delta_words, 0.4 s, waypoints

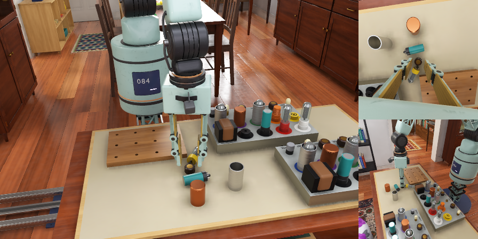R 10 549 703, 0 100 0, -99 0 11, 46. Base. Camera 617, -2 52 86, 100 3 0

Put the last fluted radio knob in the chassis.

R down 29 cw 1 B500500500
